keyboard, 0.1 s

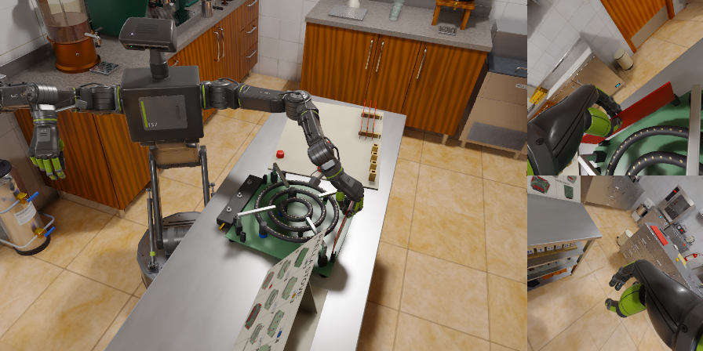R -575 781 905, 0 100 0, 15 0 -99, 24, tips 15 28 125, 23 66 125, 6 66 125, -10 40 66, -22 39 59. L 293 915 890, 7 100 0, -90 7 43, 0, tips 15 -39 123, 24 -52 125, 7 -52 125, -10 -43 55, -22 -42 51. Base. Camera 1948, 2 65 76, 100 -3 0

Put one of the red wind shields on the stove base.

L> d1 f1 s1
